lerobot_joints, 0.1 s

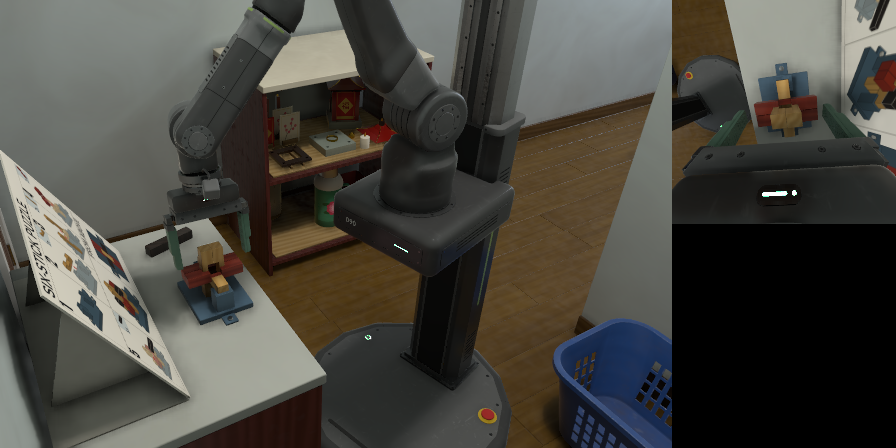R joints 16 41 99 18 40 79, 466 -131 99, 7 19 -98, 94 -33 1, 110. Torso joints 482. Camera 960 600 738, -62 -56 -55, -68 73 3
{"j1.pos": 15.8, "j2.pos": 41.0, "j3.pos": 99.0, "j4.pos": 18.4, "j5.pos": 40.4, "j6.pos": 79.1, "grip.pos": 100, "t1.pos": 481.6}

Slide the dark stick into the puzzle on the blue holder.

{"j1.pos": 23.7, "j2.pos": 39.4, "j3.pos": 98.9, "j4.pos": 26.5, "j5.pos": 43.0, "j6.pos": 76.2, "grip.pos": 63, "t1.pos": 481.5}
